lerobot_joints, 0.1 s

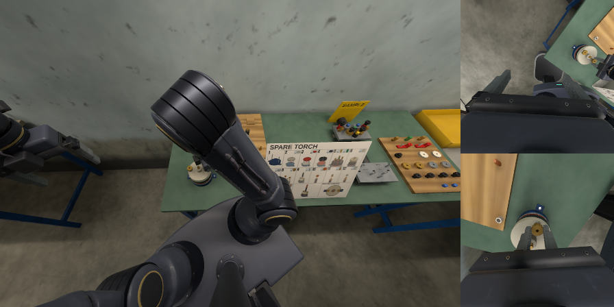R joints -59 48 -51 123 32 32 82, 356 -110 115, 0 0 -100, -100 7 0, 24. L joints -14 4 1 92 -19 90 16, 384 226 409, 0 0 -100, 0 -100 0, 110. Torso joints 586. Base. Head -32 59. Camera 30 -35 764, 44 -27 -86, -52 -85 0
{"right_j1.pos": -58.6, "right_j2.pos": 48.0, "right_j3.pos": -51.3, "right_j4.pos": 123.5, "right_j5.pos": 32.1, "right_j6.pos": 32.3, "right_j7.pos": 81.7, "right_grip.pos": 22, "left_j1.pos": -13.9, "left_j2.pos": 3.9, "left_j3.pos": 1.1, "left_j4.pos": 91.9, "left_j5.pos": -19.4, "left_j6.pos": 89.6, "left_j7.pos": 16.0, "left_grip.pos": 100, "t1.pos": 585.9, "forward.pos": 0.0, "left.pos": 0.0, "turn_left.pos": 0.0, "pan.pos": -31.6, "tilt.pos": 58.9}

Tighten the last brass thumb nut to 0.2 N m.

{"right_j1.pos": -62.7, "right_j2.pos": 52.6, "right_j3.pos": -57.2, "right_j4.pos": 123.4, "right_j5.pos": 41.3, "right_j6.pos": 35.8, "right_j7.pos": 101.9, "right_grip.pos": 11, "left_j1.pos": -13.8, "left_j2.pos": 3.9, "left_j3.pos": 1.0, "left_j4.pos": 92.0, "left_j5.pos": -19.4, "left_j6.pos": 89.5, "left_j7.pos": 16.0, "left_grip.pos": 100, "t1.pos": 586.0, "forward.pos": 0.1, "left.pos": -0.1, "turn_left.pos": 0.0, "pan.pos": -31.5, "tilt.pos": 58.9}
